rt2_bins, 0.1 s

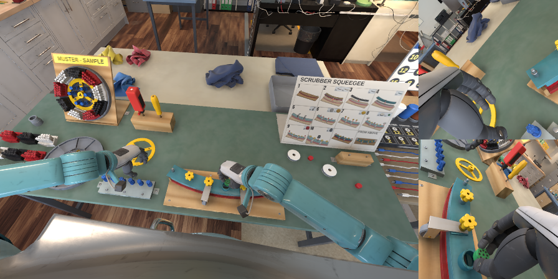R 328 -24 110, 2 2 -100, 69 72 3, 15, tips 15 32 124, 24 61 125, 7 62 126. L 331 294 128, 0 0 -100, -98 18 0, 38, tips 15 -20 124, 23 -73 125, 7 -73 125. Base. Camera 96 10 682, 57 8 -82, 14 -99 0

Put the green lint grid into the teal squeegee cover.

0 128 128 128 128 128 128 254 128 127 128 128 129 128 128 129 128 128 128 128 128 128 128 154 128 128 128 128 128 128 128 128 128 128 128 128
